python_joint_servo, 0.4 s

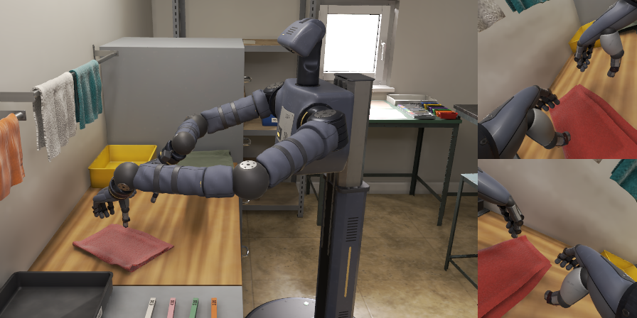R joints 70 12 -80 94 25 -99 100, 592 8 122, 18 7 -98, 90 -42 14, 59, tips 15 10 124, 21 84 125, 4 84 125, -13 85 122, -27 87 109. L joints 77 36 -79 64 111 -53 -37, 667 145 123, -3 -19 -98, -57 81 -14, 60, tips 15 -9 124, 21 -84 125, 4 -84 125, -13 -84 121, -27 -87 110. Torso joints 672. Base. Camera 608 1409 731, -22 -92 -33, -97 23 1
right.servo_j([1.228, 0.208, -1.390, 1.637, 0.440, -1.720, 1.738])
right.gripper.move(0.059)
right.move_thumb(0.015, 0.010, 0.124)
right.move_index(0.021, 0.084, 0.125)
right.move_middle(0.004, 0.084, 0.125)
right.move_ring(-0.013, 0.085, 0.122)
right.move_little(-0.027, 0.087, 0.109)
left.servo_j([1.342, 0.625, -1.387, 1.121, 1.943, -0.924, -0.644])
left.gripper.move(0.060)
left.move_thumb(0.015, -0.009, 0.124)
left.move_index(0.021, -0.084, 0.125)
left.move_middle(0.004, -0.084, 0.125)
left.move_ring(-0.013, -0.084, 0.121)
left.move_little(-0.027, -0.087, 0.110)
torso.move(0.672)
base.move(0.000, 0.000, 0.000)

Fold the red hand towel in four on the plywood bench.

right.servo_j([1.237, 0.119, -1.407, 1.572, 0.431, -1.689, 1.718])
right.gripper.move(0.060)
right.move_thumb(0.015, 0.009, 0.124)
right.move_ring(-0.013, 0.084, 0.122)
right.move_little(-0.027, 0.086, 0.109)
left.servo_j([1.325, 0.744, -1.374, 1.206, 1.934, -0.907, -0.614])
left.move_ring(-0.012, -0.084, 0.121)
base.move(0.000, 0.000, -0.057)
